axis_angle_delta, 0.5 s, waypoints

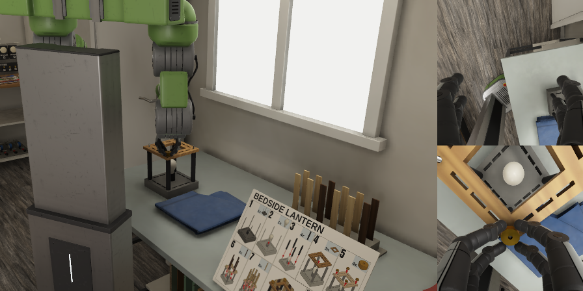R 454 0 206, 0 0 -100, 40 -92 0, 9, tips 18 -12 147, 18 13 147, -18 14 146, -18 -14 146. L 469 422 340, 0 -1 -100, 75 -66 0, 126, tips 18 74 147, 18 -74 147, -18 -74 147, -18 74 147. Base. Camera -1012 -714 826, 89 30 -34, 34 -94 4

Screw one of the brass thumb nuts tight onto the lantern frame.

right position: 0.0 0.0 0.0; rotation: 0.08 -0.01 1.00 3.5; gripper: 0.0; thumb: 0.0 0.2 0.0; index: 0.0 -0.9 0.0; middle: 0.0 -0.2 0.0; ring: 0.0 0.9 0.0
left position: 0.0 0.0 0.0
base: 0.0 0.0 0.1
